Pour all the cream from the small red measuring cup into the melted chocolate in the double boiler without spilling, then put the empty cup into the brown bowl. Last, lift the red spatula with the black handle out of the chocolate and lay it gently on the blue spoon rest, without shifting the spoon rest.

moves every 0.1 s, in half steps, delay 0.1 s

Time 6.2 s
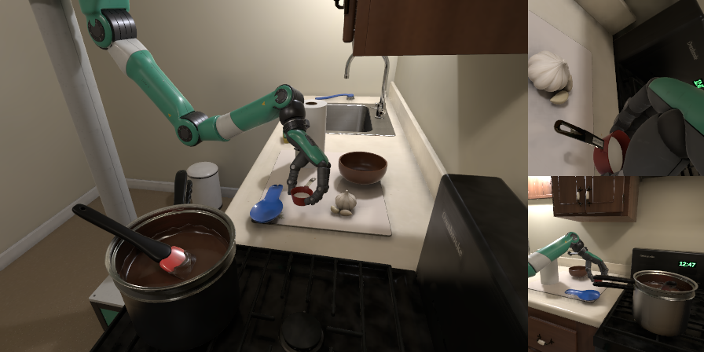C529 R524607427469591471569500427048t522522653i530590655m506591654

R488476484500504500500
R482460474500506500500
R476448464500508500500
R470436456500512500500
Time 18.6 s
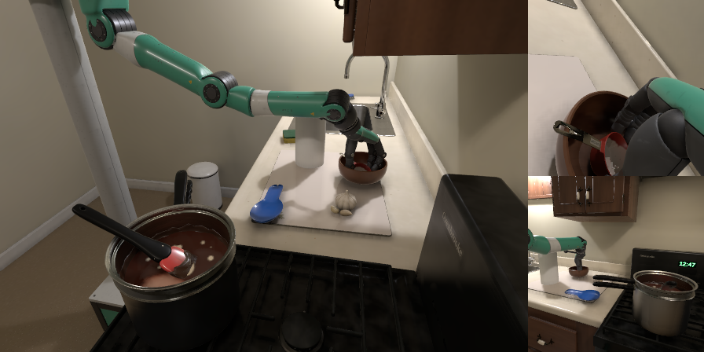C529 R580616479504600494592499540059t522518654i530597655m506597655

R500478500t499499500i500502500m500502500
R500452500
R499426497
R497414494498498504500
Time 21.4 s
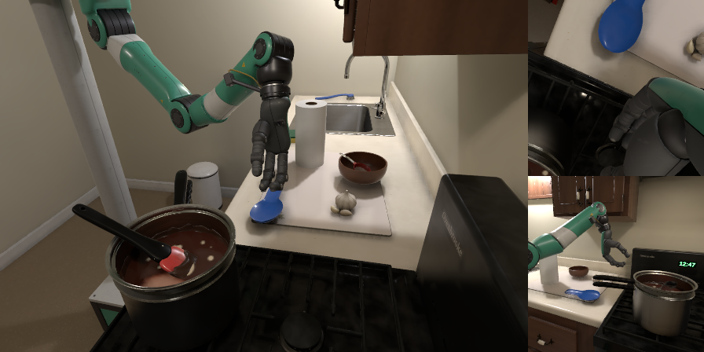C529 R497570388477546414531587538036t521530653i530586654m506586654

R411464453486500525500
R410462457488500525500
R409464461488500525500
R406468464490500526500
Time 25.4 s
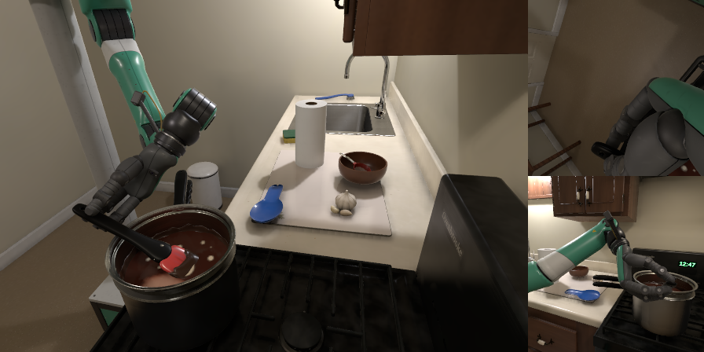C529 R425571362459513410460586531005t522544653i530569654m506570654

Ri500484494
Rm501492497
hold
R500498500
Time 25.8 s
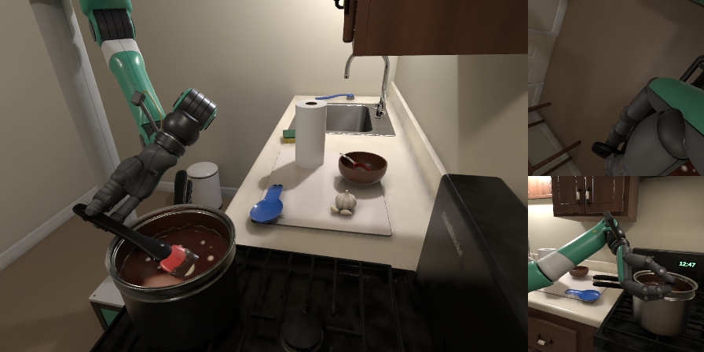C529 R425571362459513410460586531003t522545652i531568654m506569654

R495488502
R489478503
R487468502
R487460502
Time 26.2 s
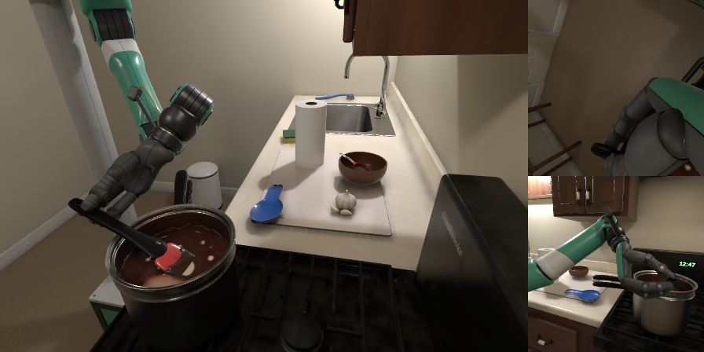C529 R423568363459513410460586531003t522545652i531567654m506569654

R489454503
R495452502
R498458499
R500472500
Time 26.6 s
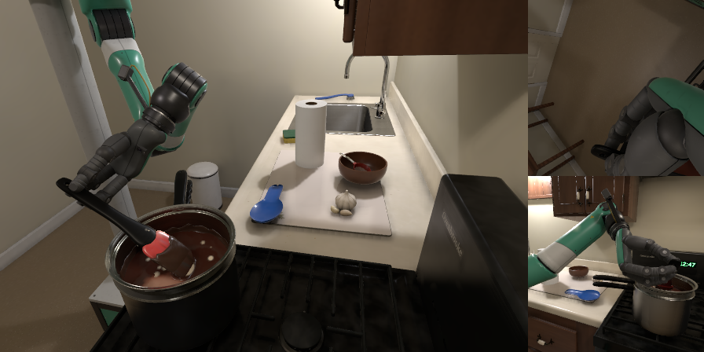C529 R422558363459513410460586531003t521545652i531566653m506570654

R500486500
hold
hold
hold
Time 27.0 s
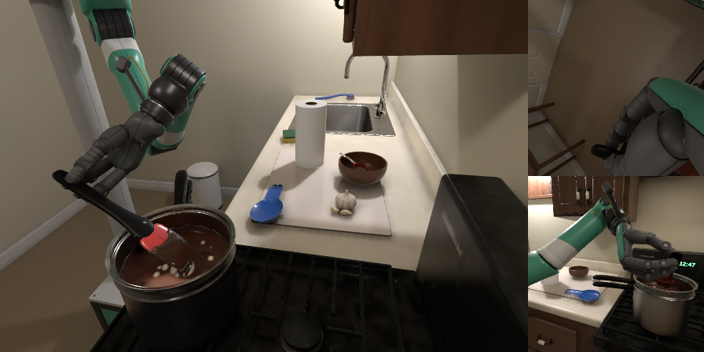C529 R422556363459513410460586531003t521545652i531566653m506570654

hold
Rt505525490i498487494m501490495
hold
hold
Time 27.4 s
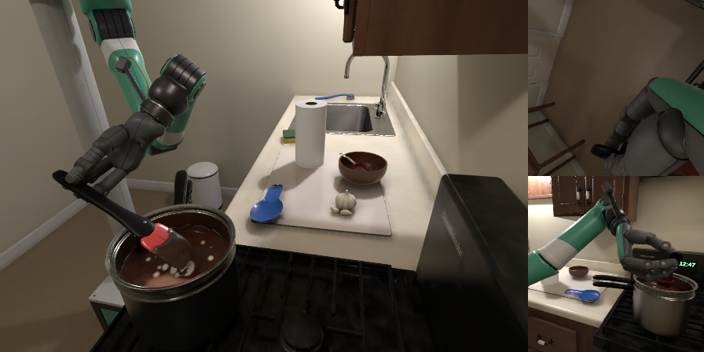C529 R422556363459513410460586531003t521545652i530567653m506570654

hold
hold
hold
hold
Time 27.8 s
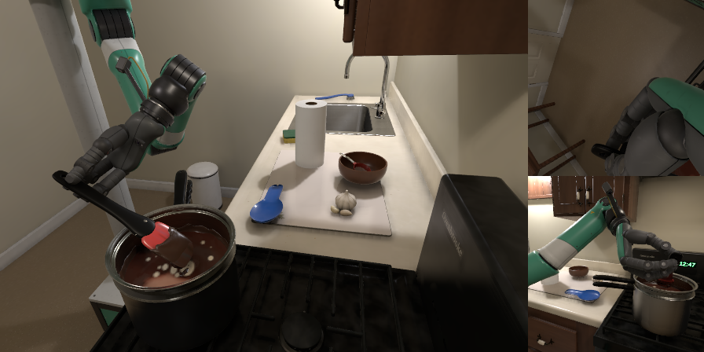C529 R422556363459513410460586531003t521545652i529567653m506570654

hold
hold
hold
hold
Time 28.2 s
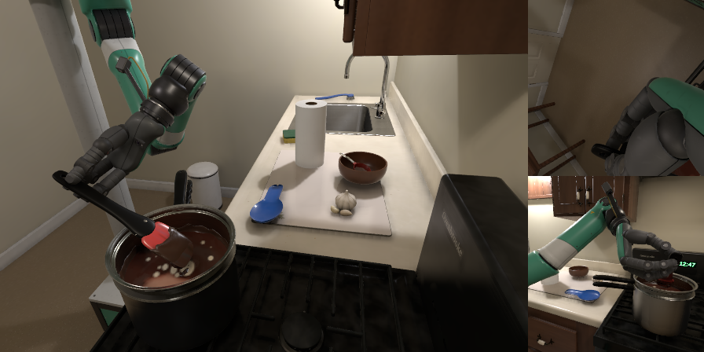C529 R422556363459513410460586531003t521545652i529567653m506570654

hold
hold
hold
hold
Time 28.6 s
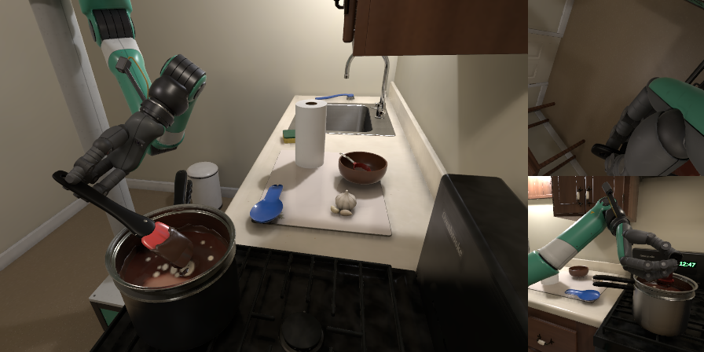C529 R422556363459513410460586531003t521545652i529567653m506570654

hold
hold
hold
hold
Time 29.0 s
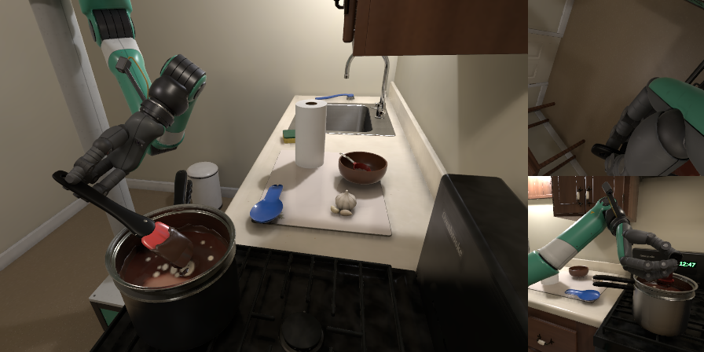C529 R422556363459513410460586531003t521545652i529567653m506570654

hold
hold
hold
Rt506526490i500487495
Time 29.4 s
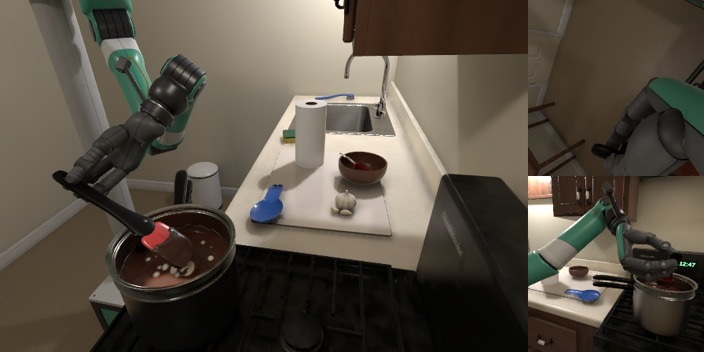C529 R422556363459513410460586531003t521545652i529567653m506570654

hold
hold
hold
hold
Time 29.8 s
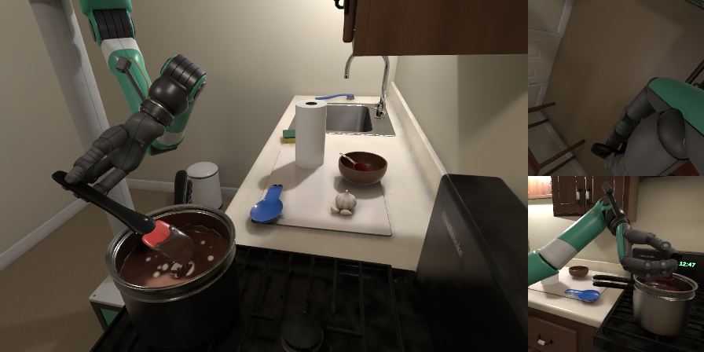C529 R422556363459513410460586531003t522545652i530567654m506570654

hold
hold
hold
hold
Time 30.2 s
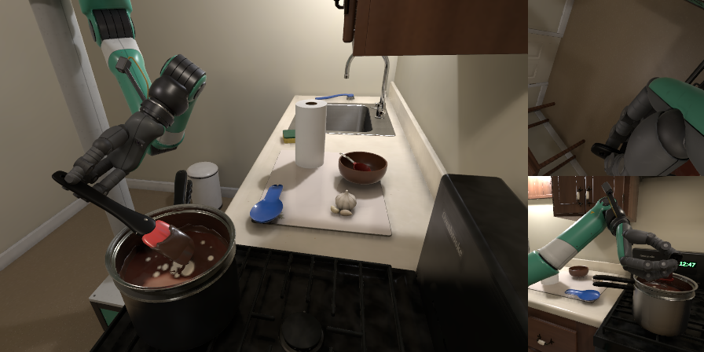C529 R422556363459513410460586531003t522545652i530567654m506570654

hold
hold
hold
hold
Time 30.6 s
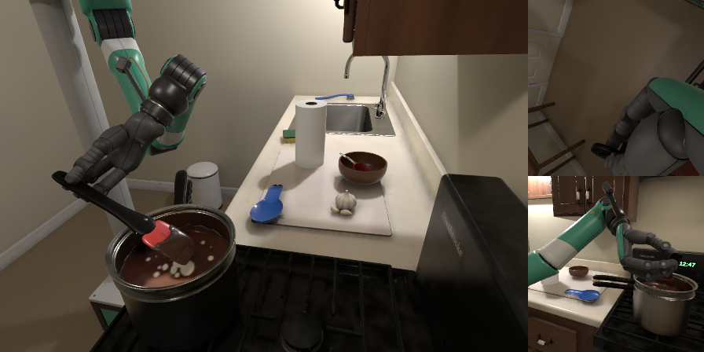C529 R422556363459513410460586531003t522545652i530567654m506570654

R507496504497502494500
R515492506492506489500
R525486512489510483500
R537482516486512476500
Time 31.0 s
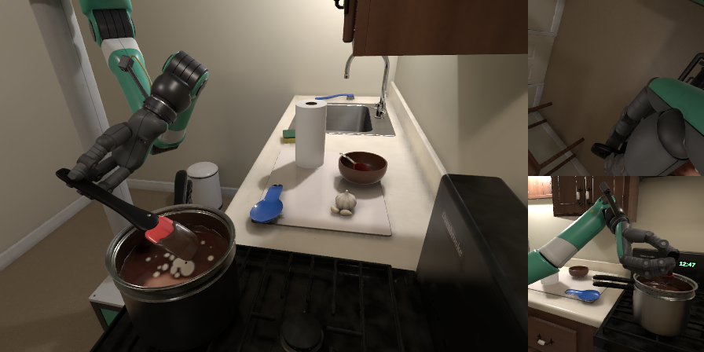C529 R424554364457512410466589528003t522545652i530567654m506570654

R547480522481516469500
R554482525479520463500
R563494530480520462500
R568510535483520461500
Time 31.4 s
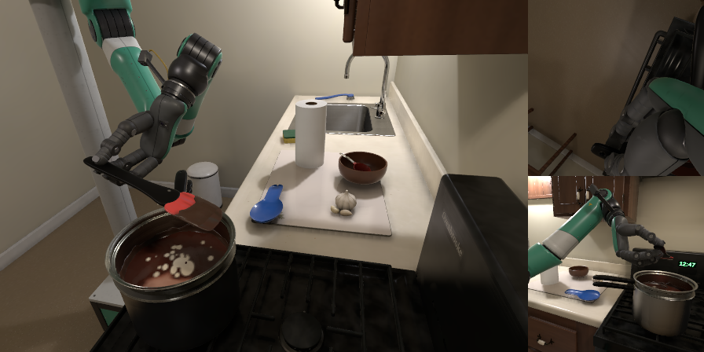C529 R434551369448511415492598517003t522545652i530567654m506570654

R574524543485520457500
R577536547487520457500
R575546550491520458500
R573550554494518460500
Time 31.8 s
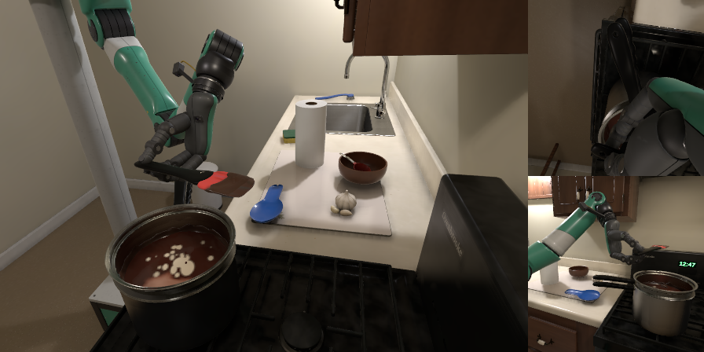C529 R451557379440520423525597505003t522545652i530567654m506570654

R571554557496518461500
R566558559500518463500
R562558562502516467500
R561556563504516468500
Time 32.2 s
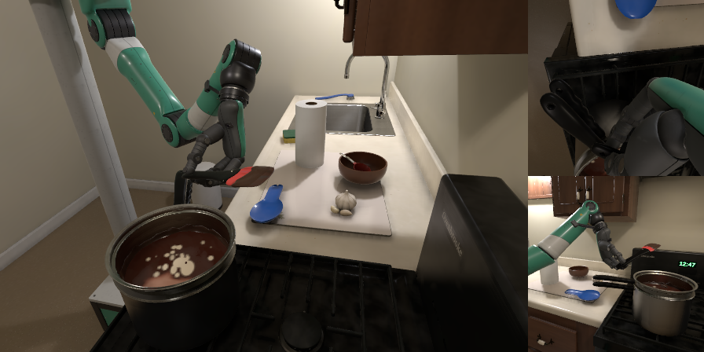C529 R466570393437536431551586498003t522545652i530567654m506570654

R557558566504518468500
R556556568506518469500
R554554571509518471500
R552552572511518472500
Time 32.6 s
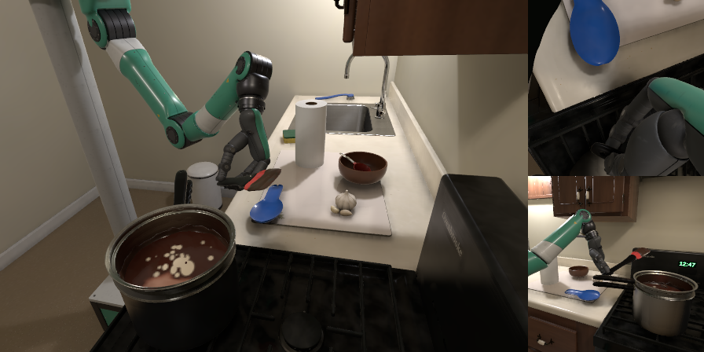C529 R479583408438553442569572492003t522545652i530567654m506570654

R550550575511520472500
R548546579511520472500
R546542582513520473500
R545538584516522475500
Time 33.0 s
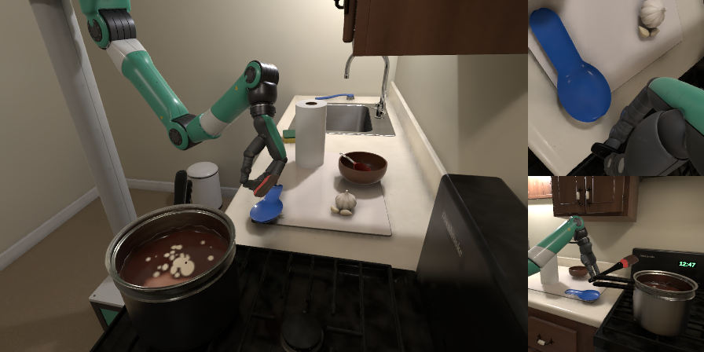C529 R491595426443570456581557486003t522545652i530567654m506570654

R544534586516524475500
R541530587518524476500
R541524591520524477500
R538518592520524477500
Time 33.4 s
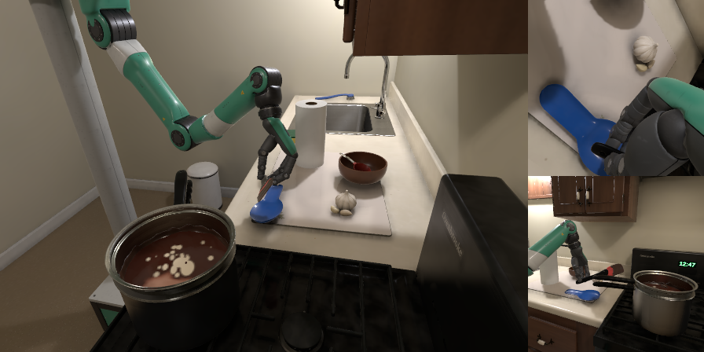C529 R501602446451584476587544477003t522545652i530567654m506570654

R538510592520526477500
R537504591521526478500
R533500589522526480500
R529498580521524482500
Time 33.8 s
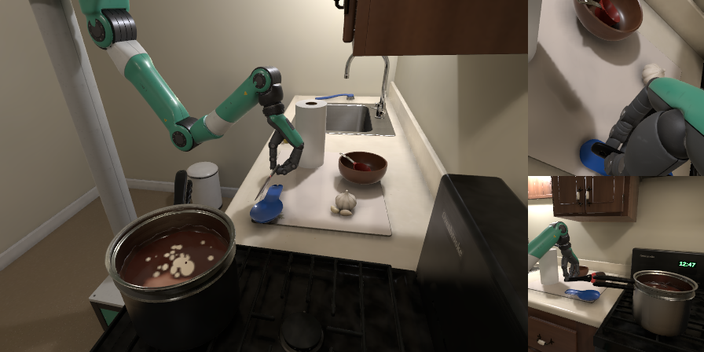C529 R510605468464593498588534466003t522545652i530567654m507570654

R524508561517518489500
R516520541514512496500
R509528521510506503500
R505530507505500507500
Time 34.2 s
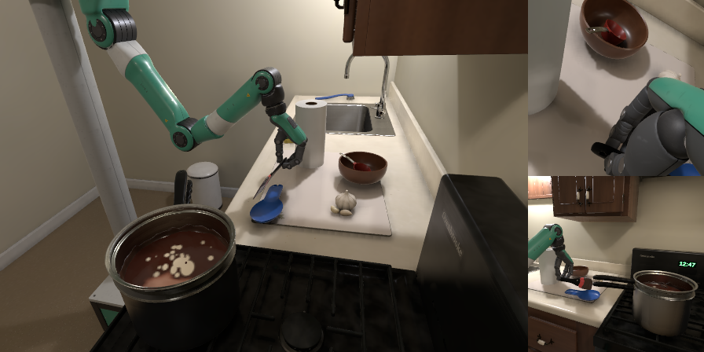C529 R515608481470594514585533459003t522545652i530568654m507569654

R502520501
hold
hold
hold
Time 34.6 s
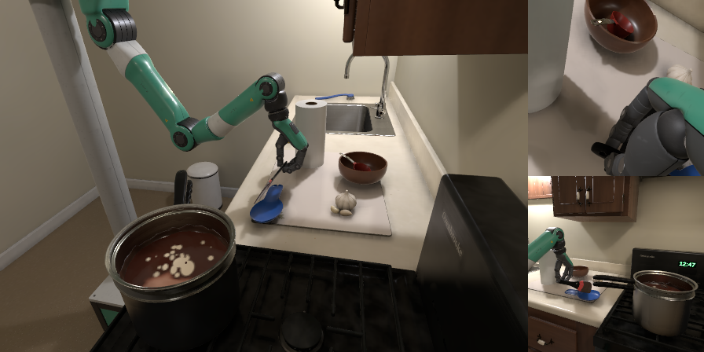C529 R515611482467593515584536460003t522545652i530568654m507569654

R498504499503500504500
R496510495503498506500
R492514493504496509500
R491518495506496510500
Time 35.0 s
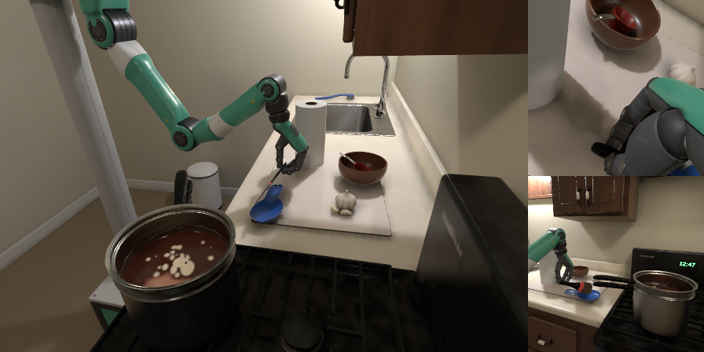C529 R514613481464592517584540462003t522545652i530567654m507569654

R491520495506496510500
R492520493506496510500
R496520495505498507500
R499518497502500505500
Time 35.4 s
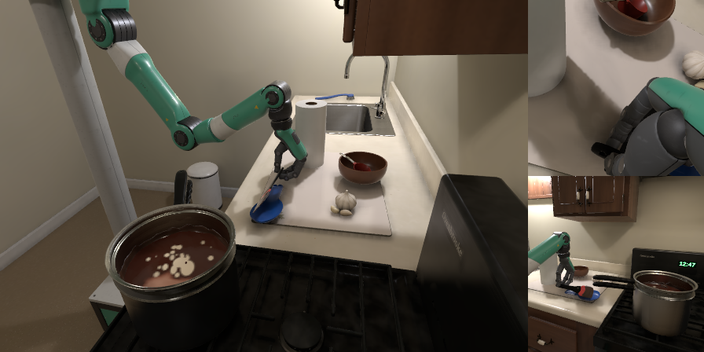C529 R512617480457588520581548467003t522545652i530567654m507569654

R500510500
hold
hold
hold
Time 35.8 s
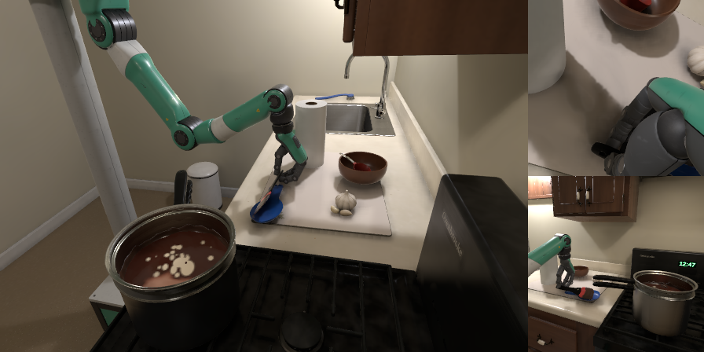C529 R512619480455587520580549467003t522545652i530568654m507569654

hold
hold
Rt503513496i500493497m500495498
Rt499500500i500499500m500499500
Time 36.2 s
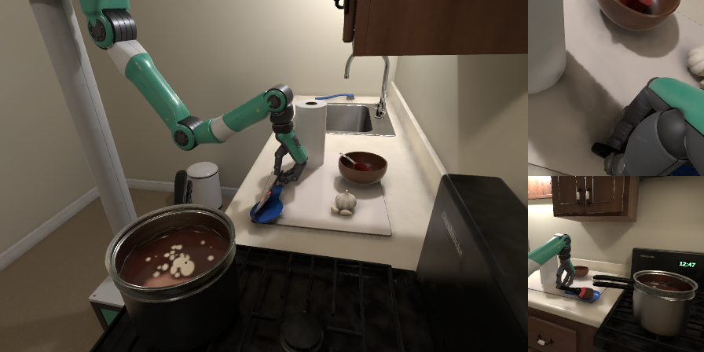C529 R512619480455587520580549467003t522545652i530568654m506569654

Rt500499500i500501500m500501500
Rt500499500i500502500m500502500
Rt501499499m500502499
Rt501499499i500502499m500502499
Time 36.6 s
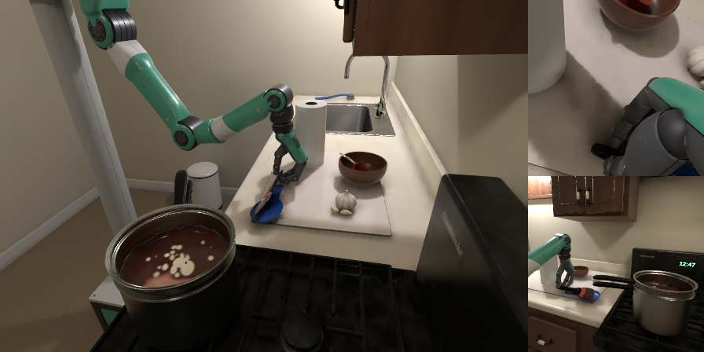C529 R512619480455587520580549467009t522542653i530570654m506572655

Rt500492500i500511500m500509500
Rt500490500i499514500m500511500
Rt499493501i499509501m500510500
Rt500499500i500502500m500503500
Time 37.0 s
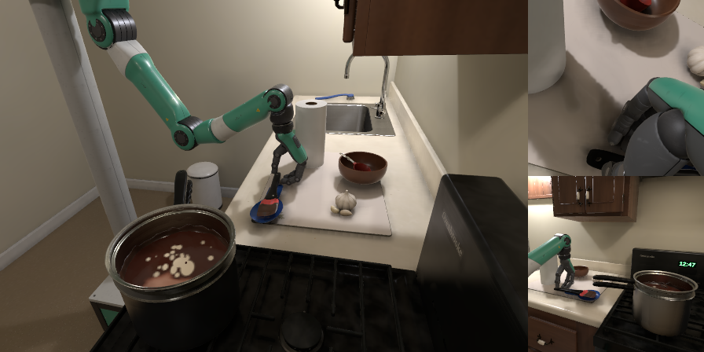C529 R512619480455587520580549467028t522534653i530582654m506582654

Ri500499500m499499500
R502498501t500502500
R503498499m500498500
R503498499
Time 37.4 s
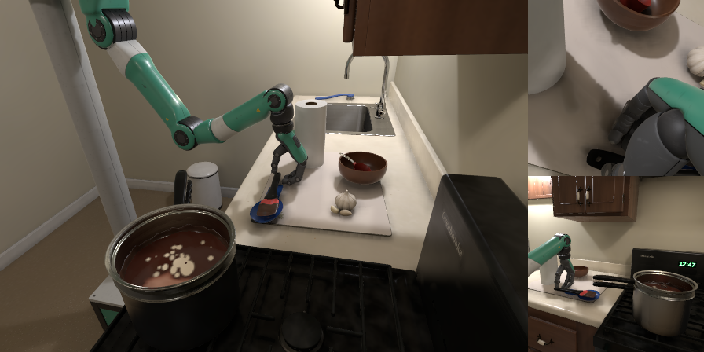C529 R512619480455587520580549467028t522534653i530582654m505583654

R503496499
hold
R500494500499498497500t500495500i500504500m500505500
R500486500499498493500
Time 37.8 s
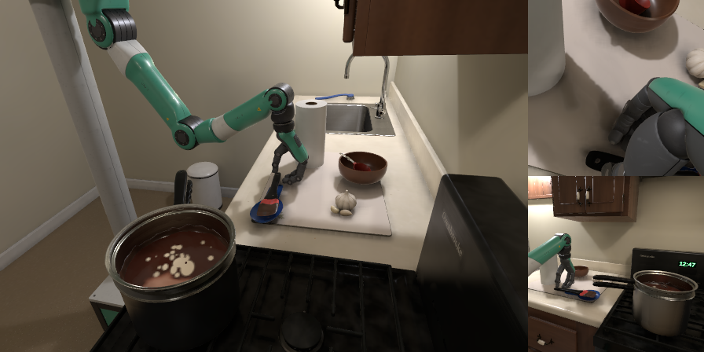C529 R513618480455587520581549467027t522534653i530582654m506582654

R498474499498500487500
R497466501496500482500
R494452503495500479500t500495500i500506500m500505500
R491432504495500477500t500490500i500510500m500510500
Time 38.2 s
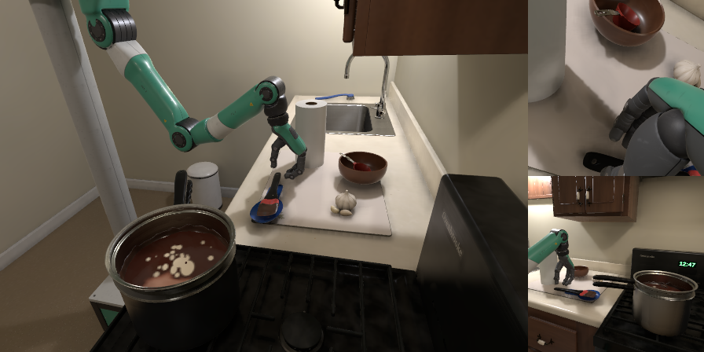C529 R513612480465592518586539466037t522530653i530586654m506587654

R489420503494500474500
R487422502495500477500
R490436501496500482500
R493456501498500487500
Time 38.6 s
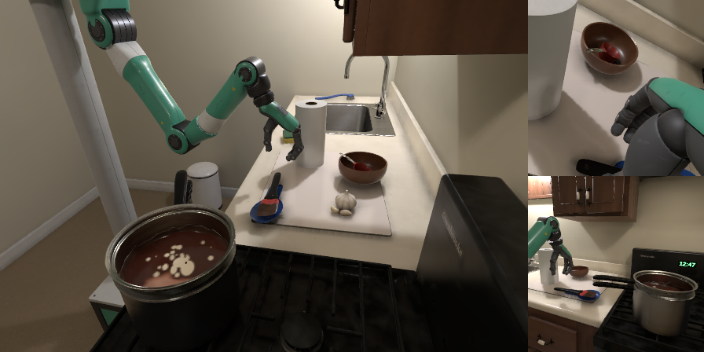C529 R511596480484598513591520465055t521520653i530596654m506596654

R495474502499500493500
hold
hold
hold
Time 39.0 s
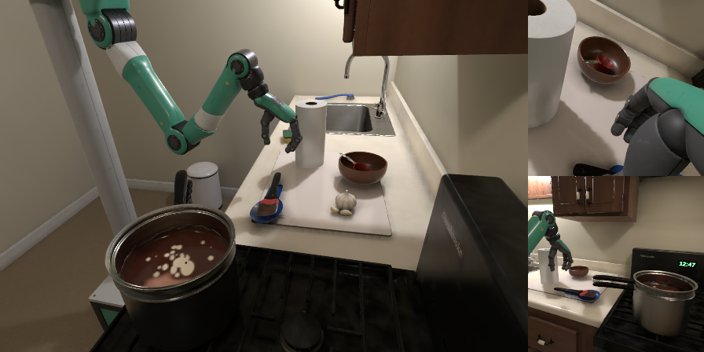C529 R510591481489599512592515465056t521520653i530596654m506596654

hold
hold
hold
hold
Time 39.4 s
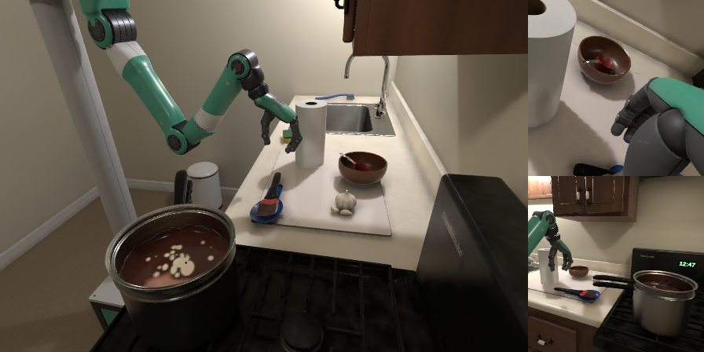C529 R510591481488599513592515465056t521520653i530596654m506596654

hold
hold
hold
hold
